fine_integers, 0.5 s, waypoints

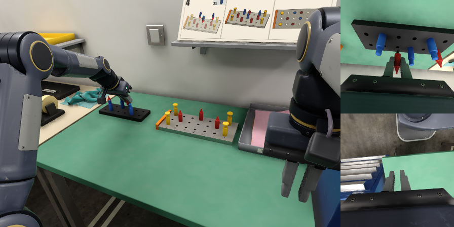R 285 -253 172, 0 0 -100, 0 100 0, 13. L 659 355 63, 58 0 -82, 0 100 0, 14. Base. Camera 4 -190 451, 77 40 -49, 43 -90 -7
28488,-25329,17223,54,31411,36,1316,65949,35517,6264,-24,25283,-20,1448,0,0,0

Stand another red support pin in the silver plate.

28485,-25350,17218,53,31412,46,1316,65795,34663,10868,-21,25281,-19,47,1,-16,-2
